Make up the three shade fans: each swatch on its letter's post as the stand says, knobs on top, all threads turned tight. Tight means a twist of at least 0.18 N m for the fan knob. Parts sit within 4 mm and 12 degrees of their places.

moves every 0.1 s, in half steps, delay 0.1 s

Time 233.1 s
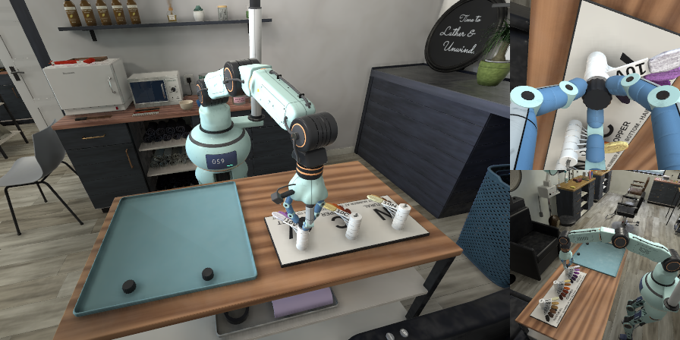C532 R527611366500600499510501599022t500483646i518510646m483510646e489536444

R498506502502612500500t500514494m518489490
R498506502500614500500
R498506502500614500500
R498506502500612500500
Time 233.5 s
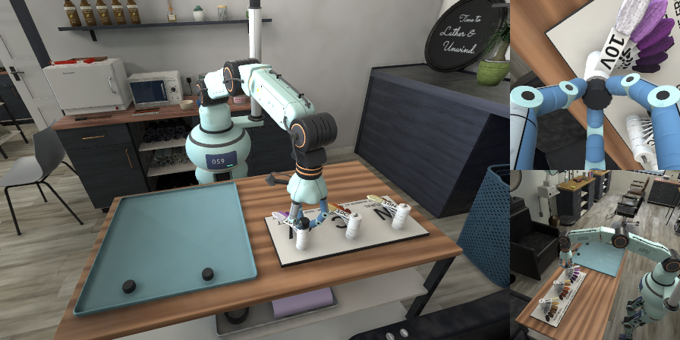C532 R527611366500600499581501559022t500483646i518510646m483510646e489535444

R498506502502612500500
R500506502502612498500
R500506502500612498500
R500506502500612500500
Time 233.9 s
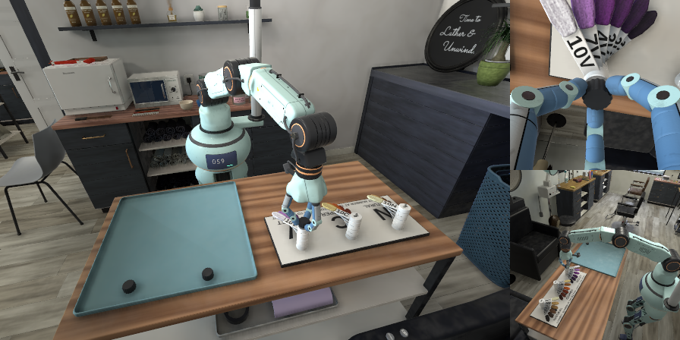C532 R527611367500600500598500480022t500483646i518510646m483510646e489535444

R500506502500612500500
R502506502500614500500
R502506500500612498500
R502506500500612498500
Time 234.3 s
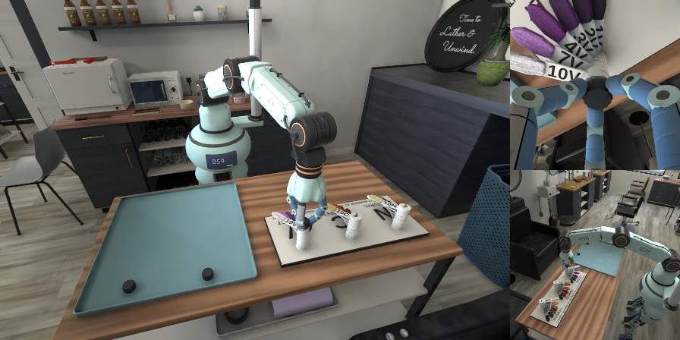C532 R527611367499600499551500414022t500483646i518510646m483510646e489534444

R502506500500612498500
R502506500500612500500
R500506498500612500500
R500506498500612498500
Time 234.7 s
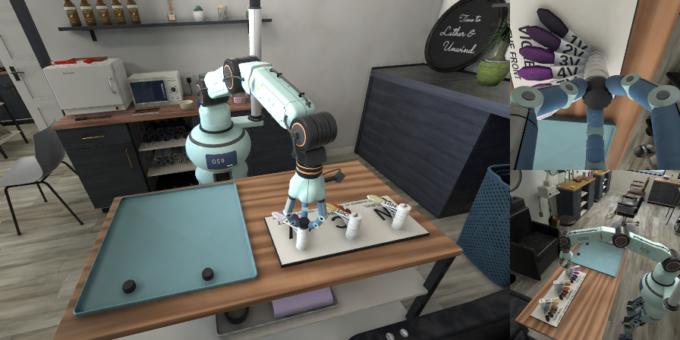C532 R527611367500600499470499405022t500483646i518510646m483510646e489534444

R500506498500614498500
R500506498500612500500i480490489m518489490
R500506498500610500500
R500506498500614500500
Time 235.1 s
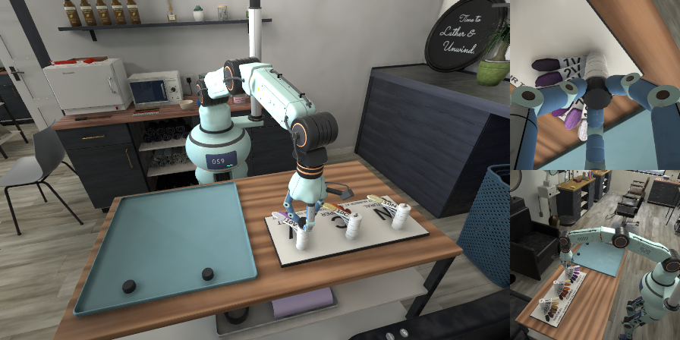C532 R528611367500600500410500457022t500483646i518510646m483510646e489535444

R498506498500612500500
R498506498500612500500
R498506498500612500500
R498506498500606500500
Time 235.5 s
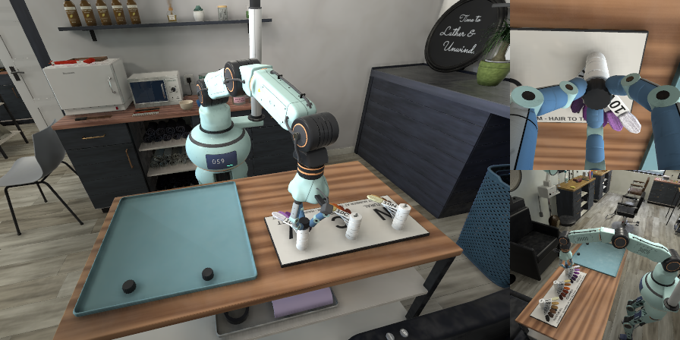C532 R528611367500600500408500538022t500483646i518510646m483510646e489536444

R498506500500566500500
hold
hold
hold
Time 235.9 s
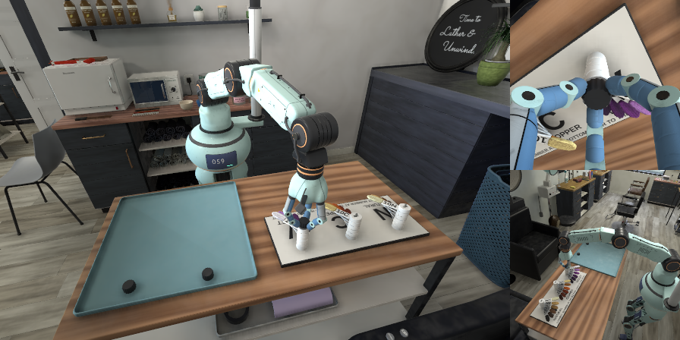C532 R528611366500600499438500578022t500483646i518510646m483510646e489536444

Rt500507497i490495496m509494496
Rt500501500i499500500m501500500
Rt500498500i502501500m498501500
Rt500496500i504502500m497502500
Rt500492500i505503500m495503500
Rt500492500i505503500m495503500
Rt500495500i502501500m498502500
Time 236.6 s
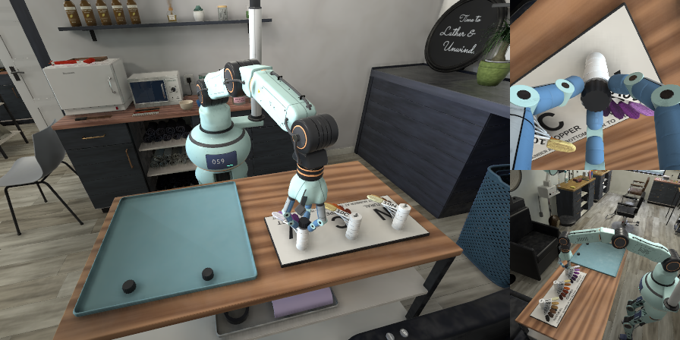C532 R527612367500600500437500578031t500478647i521512646m479512646e489536444

Rt500499500
R500498500500476500500i499500500m501500500
R500498500500432500500
R500500500500400500500
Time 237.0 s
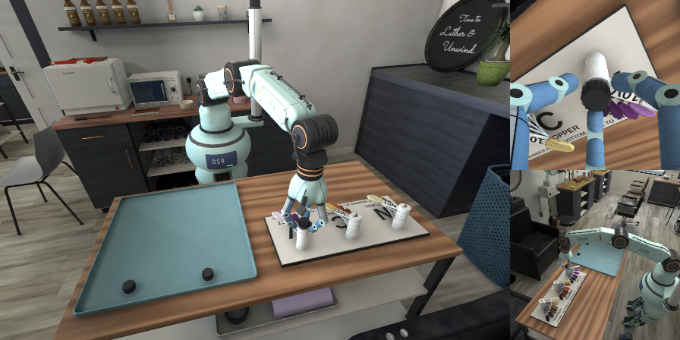C532 R527612367500600500432500574038t500473647i523513646m477514646e489536444

R500500500500390500500
R500500500500390502500
R498500500500388502500
R500500500502388500500
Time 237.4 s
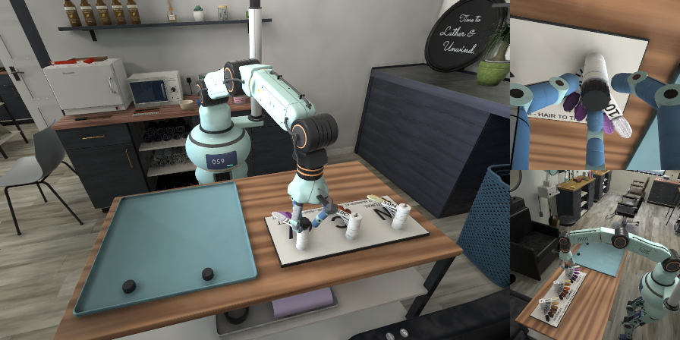C532 R527612367499600499400500505037t500474647i523513646m477513646e489536444

R500500500502388500500
R500502500500390500500
R500500500500388500500
R500498500500388500500
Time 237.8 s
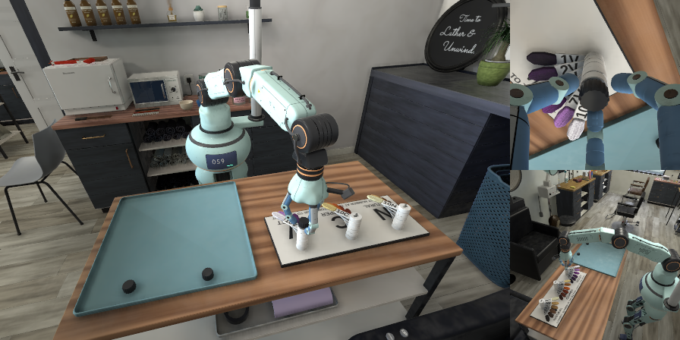C532 R527612367500600500430499429037t500474647i523513646m477513646e489536444

R500500500500388500500
R500500500500390500500
R498500502500390502500
R498500502500388502500
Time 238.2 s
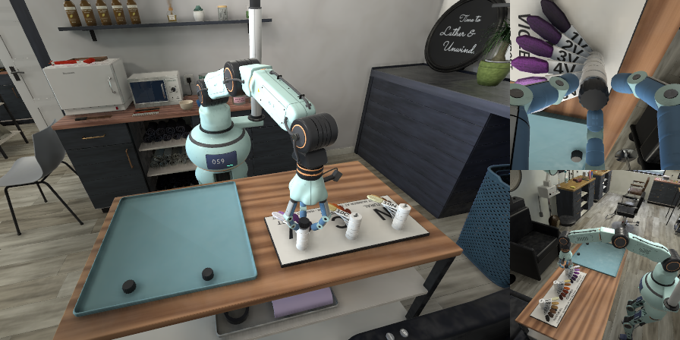C532 R527612367500600500506500400037t500474647i523513646m477513646e489536444

R500500500502388500500
R500502500502390500500
R500502500500388502500
R500498500500390502500
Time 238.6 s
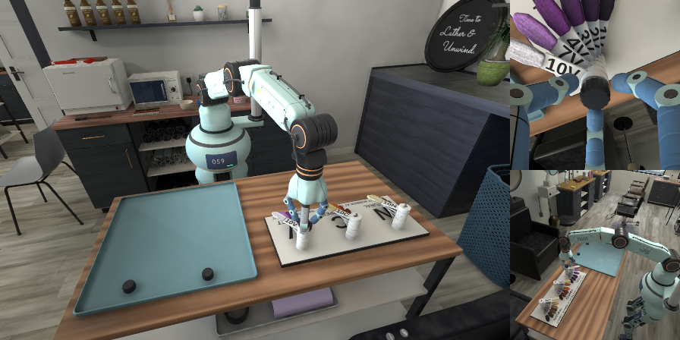C532 R527612367500600500578500438037t500474647i523513646m477513646e489536444

R500498500500390500500
R500500500500388500500
R500500500500388500500
R500500502500388500500
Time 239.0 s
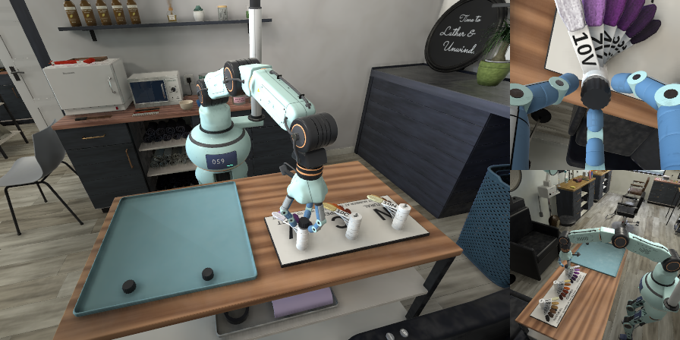C532 R527612367500600500599500516037t500474647i523513646m477513646e489536444

R500500502500388502500
R500500500500390502500
R500502500500390500500
R500500500500388500500
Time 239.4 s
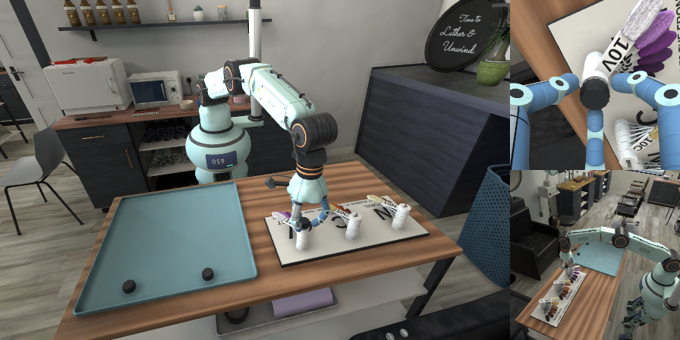C532 R527612367499600499555501584037t500474647i523513646m477513646e489535444

R500498500500390500500
R500500500500414502500
R500500500500456502500
R500500500
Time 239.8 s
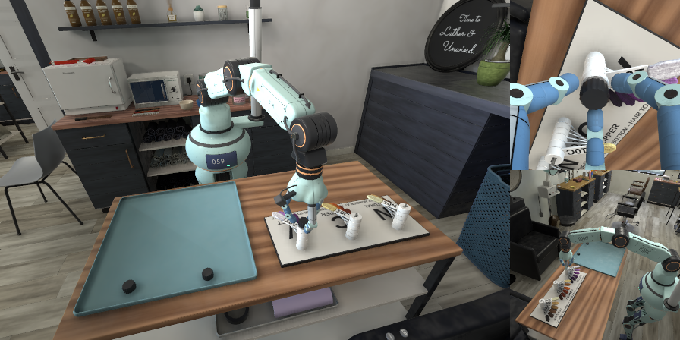C532 R527612367500600499481500598037t500474647i523513646m477513646e489535444

hold
hold
Rt500505500i496498500m504498500
hold
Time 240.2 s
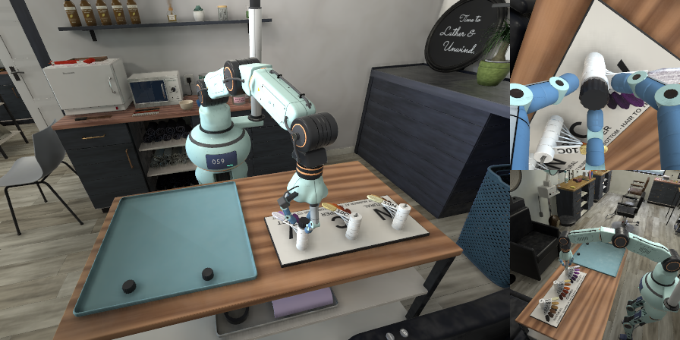C532 R527612367499600499476500597037t500474647i523513646m477513646e489535444

Rt500505500i496498500m504498500
Rt500505500i496497500m504498500
Rt500505500i496497500m504498500
Rt500500499i496497500m499500500
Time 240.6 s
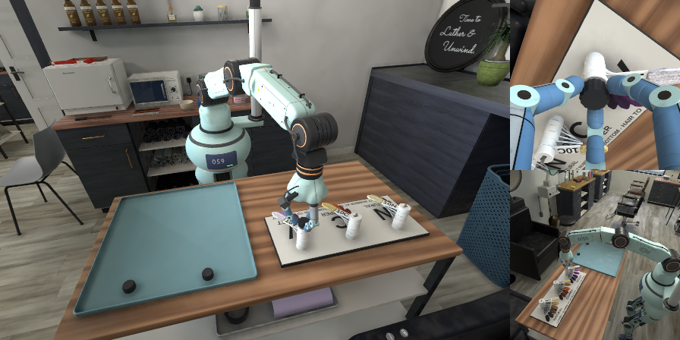C532 R527611367499600499476500597026t500479647i518511647m481511647e489535444

Rt500503499i499499499m501499499
Rt500507497i494496497m507495497
Rt500511496i490494495m512493495
hold
R500500500500524498500
R500500502500570498500
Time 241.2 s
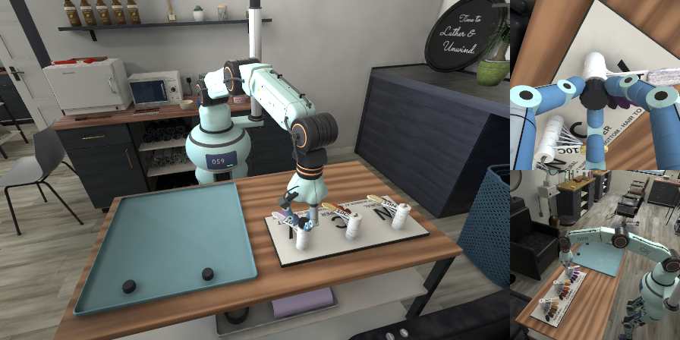C532 R527612367499600499478500598023t500481647i517509646m483511646e489535444

R500500502500600500500i490495495m510493495
R500500500500608500500t500510496i489495495
R500500500500610500500t500511495i488494494m512492494
R500500502500612500500t500512495i486493493m514491493
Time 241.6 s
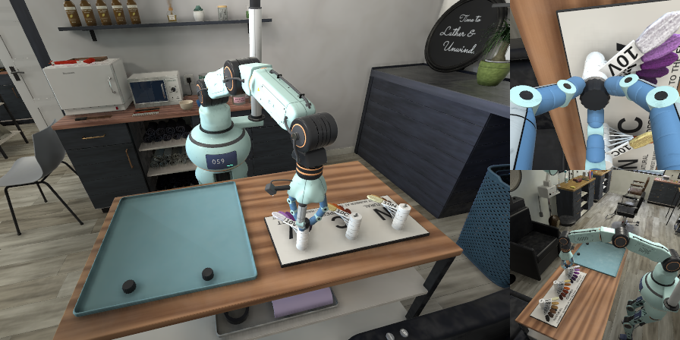C532 R527612367500600499548501588023t500481647i516509646m483511646e489535444

R500500502500614500500t500513494i486492492m514490492
R500500500500610498500
R500500500500612498500
R500500500500612500500
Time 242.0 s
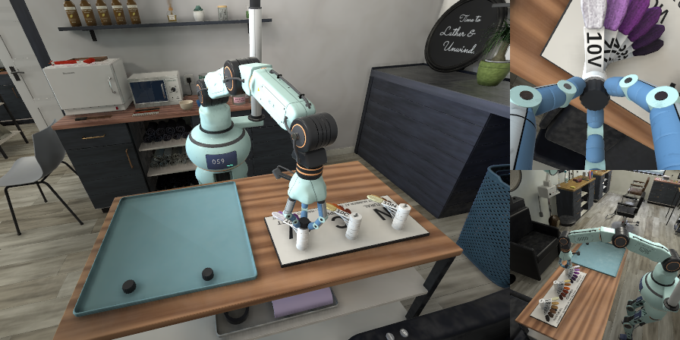C532 R527612367500600500597500523023t500481647i516509646m483511646e489535444

R500500500500612500500
R500500500500612500500
R500500500500612500500
R500500500500612500500
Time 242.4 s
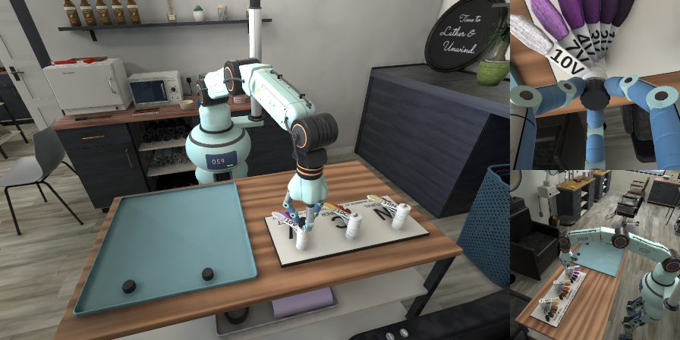C532 R527612367499600500582501443023t500481646i516510646m483511646e489536444

R500500500498612498500
R500500500498610498500
R500500500500612500500
R500500500500610500500
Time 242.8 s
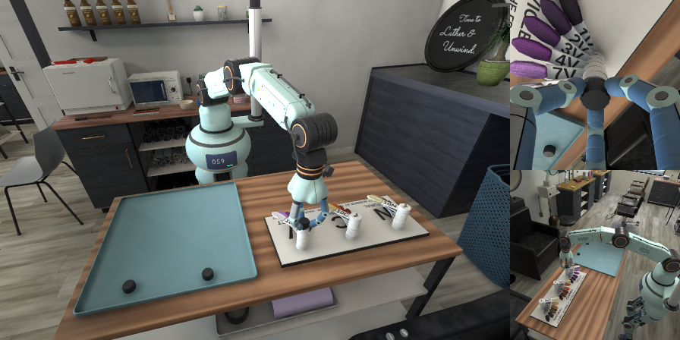C532 R527612367500600499513500401023t500481646i516510646m483511646e489535444

R500500500500612500500
R498500500500610498500
R498500500500612498500
R498500500500610500500
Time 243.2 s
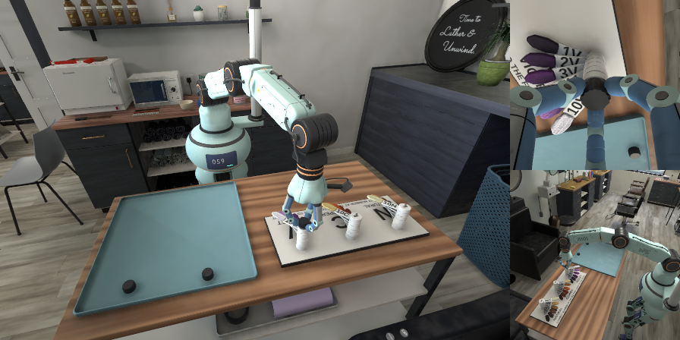C532 R527612367500600500435500424023t500481646i517509646m483511646e489536444

R498500500500612500500
R498500500498612500500
R498500500500610500500
R500500502500608500500
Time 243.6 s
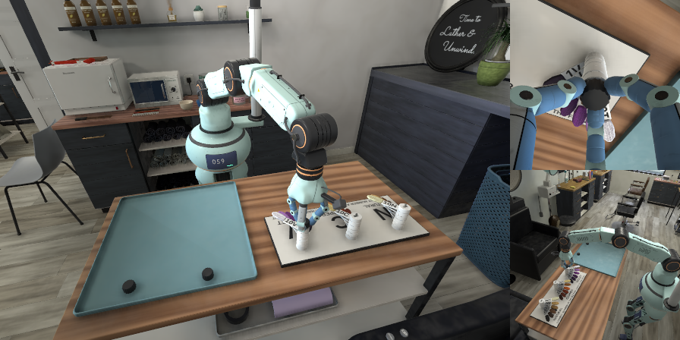C532 R527612367500600499400500497023t500481646i517509646m483511646e489536444

R498500500500612500500
R498500502500612500500
R500500502500588500500
R500500500500542500500
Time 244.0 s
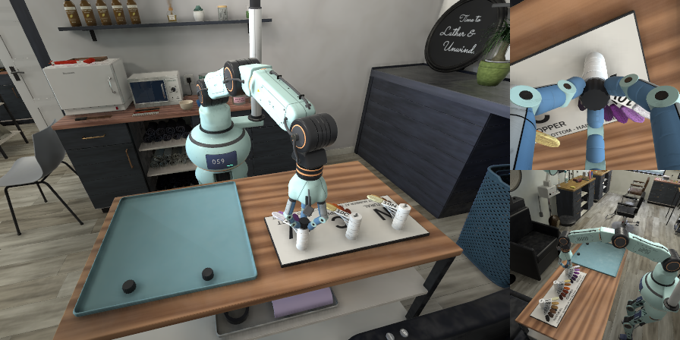C532 R527612367500600500429500570023t500481647i517509646m483510646e489536444

hold
R500500502500502500500t500509497i490496496m509492496
hold
Rt500510496i489496495m510492495
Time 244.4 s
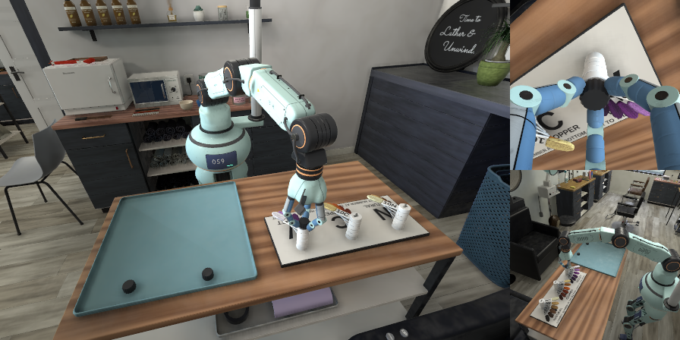C532 R527612367500600500437500578023t500481647i517509646m483510646e489536444

R500500500t500505498i494497498m505496498
Rt500500499i500499500m501500500
Rt500498500i502501500m498501500
Rt500496500i504502500m497502500
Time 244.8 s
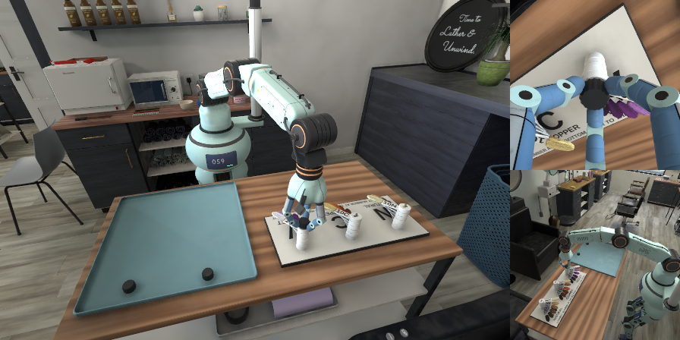C532 R527612367500600500437500578025t500479647i517510646m482511647e489536444

Rt500494500i505503500m495503500
Ri504503500
Rt500497500m498501500
hold
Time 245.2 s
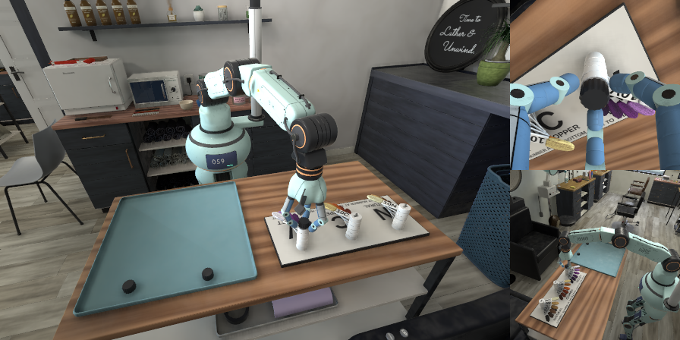C532 R527612367500600500437500578036t500473647i522512646m477513647e489536444

R500500500500474500500t500501500
R500500500500430502500
R500500500500400502500
R500500500500390500500
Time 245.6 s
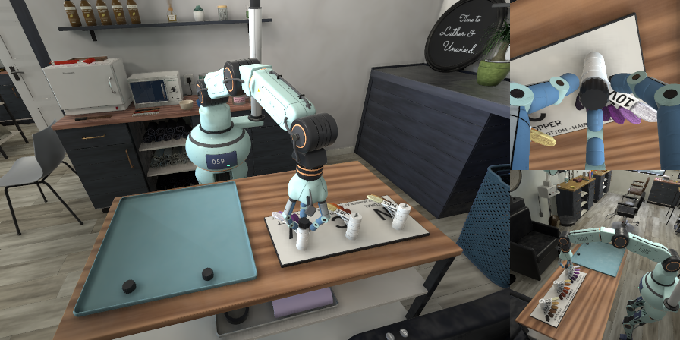C532 R527612367499600500415499552036t500474647i523513646m477513647e489536444

R500500500500388500500
R500500500500390500500
R500500500502388500500
R500500500502388500500
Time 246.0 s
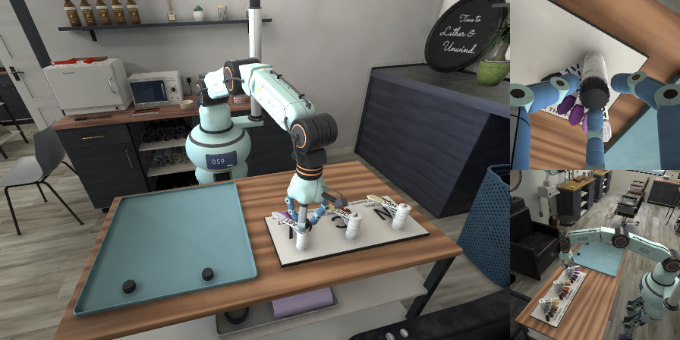C532 R527612367500600499404500472036t500474647i523513646m477513647e489535444

R500500500500388500500
R500498500500390500500
R500500500500388500500
R500502500500388500500
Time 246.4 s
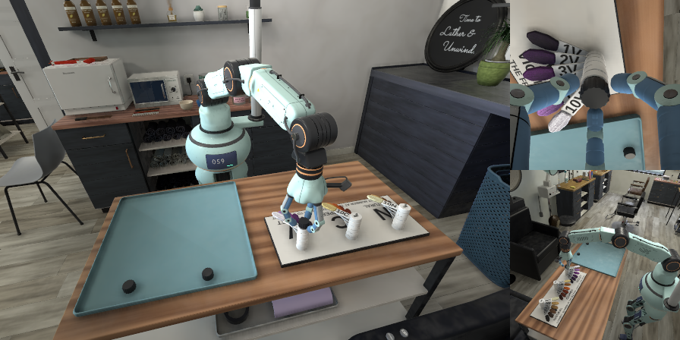C532 R527612367500600500457500410036t500474647i523513646m477513647e489536444

R500500500500390502500
R500500500500390502500
R500500502500390500500
R500500500500388500500
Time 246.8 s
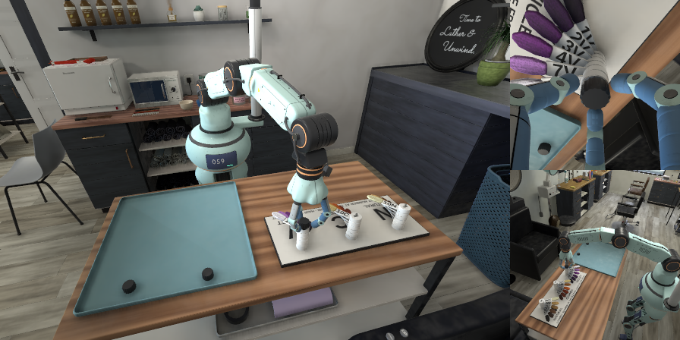C532 R527612367499600499538500407036t500474647i523513646m477513647e489536444

R500500500500388500500
R500500500502388502500
R500500500500390502500
R500502500500388500500
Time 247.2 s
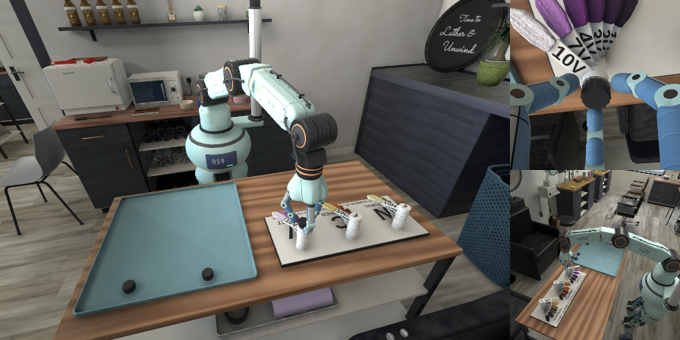C532 R527612367499600500594500466036t500474647i523513646m477513647e489536444

R500500500500388500500
R500500500500390502500
R500500500500390502500
R500500502500388500500
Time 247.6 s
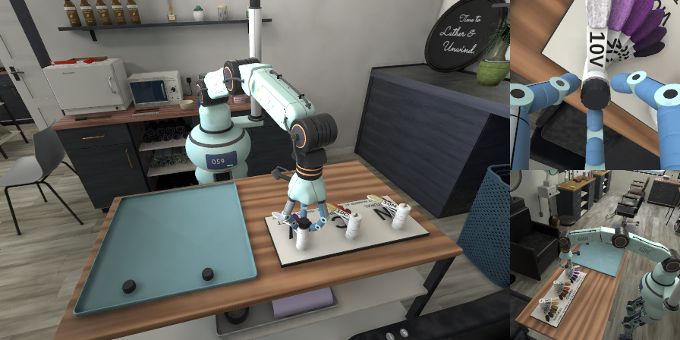C532 R527612367499600499588501547036t500474647i523513646m477513647e489535444

R500500500500390500500
R500498500500390502500
R500500500500390502500
R502500500500388500500
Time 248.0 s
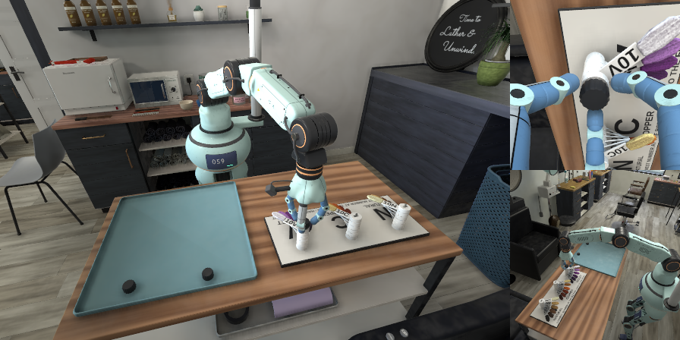C532 R527612367499600499525501597036t500474647i523513646m477513647e489535444

R500500500500414500500
R500500500500458500500
hold
hold
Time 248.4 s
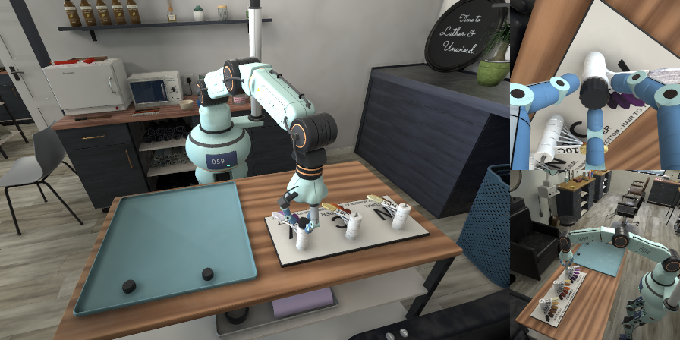C532 R527612367500600499476501597036t500474647i523513646m477513647e489535444

R500500500500500500500t500506500i496498500m505497500
hold
Rt500506500i496498500
Rt500501499i496498500m505497499
Ri496498500m505497500
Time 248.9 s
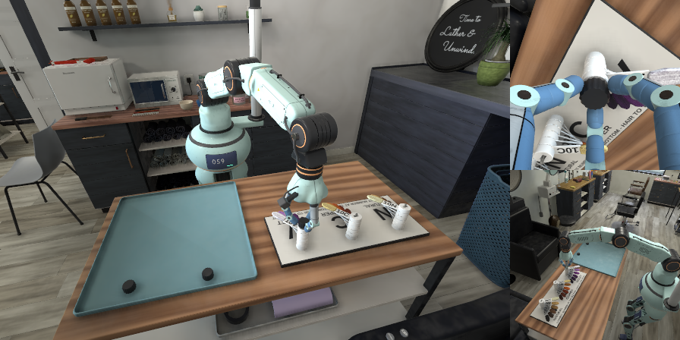C532 R527612367500600499475501597027t500479647i519511646m481511647e489535444

Ri496497500m501500500
Rt500505499i497498499m504498498
Rt500510497i492495496m510494495
R500500500500508500500t500511496i490495494m511493494
R500500500500546500500
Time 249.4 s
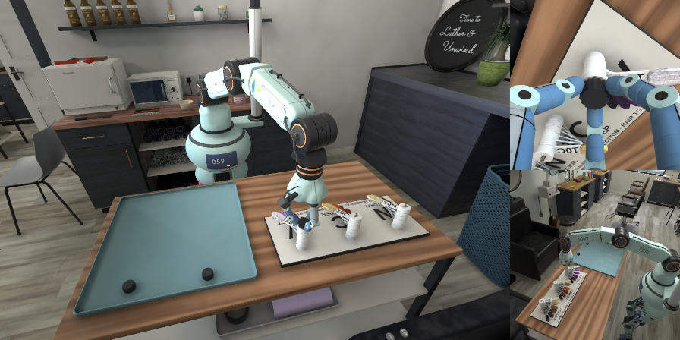C532 R527612367500600499476500597024t500480647i517510647m483510647e489535444

R500500500500588500500
R500500500500606500500i490494495m511493494
R500500500500610500500t500511495i488493494m512492493
R500500500500612500500t500512495i487493493m514491492
